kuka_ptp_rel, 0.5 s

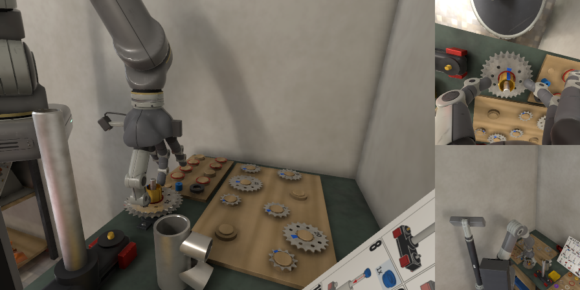R joints 76 16 39 139 -28 34 -85, 339 -217 71, 1 1 -100, 56 83 1, 66, tips 0 -45 170, 30 122 160, 0 44 175, -30 123 158. Torso joints 721. Camera 259 -678 320, 43 85 -31, 90 -44 4

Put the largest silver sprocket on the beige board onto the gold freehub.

PTP_REL {A1 -5.82, A2 -0.56, A3 2.28, A4 -10.01, A5 0.57, A6 12.22, A7 16.09}
GRIP(76.0)
SET_thumb({thumb_x 0.0, thumb_y -1.6, thumb_z 0.3})
SET_index({index_x 0.0, index_y 1.5, index_z -1.2})
SET_middle({middle_x 0.0, middle_y 3.9, middle_z 1.5})
SET_ring({ring_x 0.0, ring_y 1.3, ring_z -0.5})
